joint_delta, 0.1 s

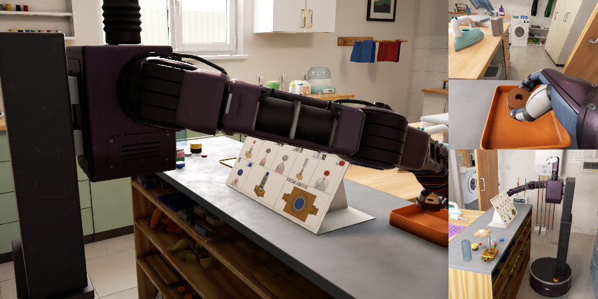R joints 76 34 -97 56 78 -23 63, 704 -174 64, 20 54 -82, 94 -35 0, 40, tips 13 12 104, 21 65 105, 4 64 105, -9 36 47, -18 35 42. Torso joints 723. Base. Camera -152 -746 419, 46 85 -24, 88 -48 -1

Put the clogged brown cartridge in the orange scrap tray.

R501502500504496499504486t501519497i498490499m501491498r500500500l500500500 B500500500
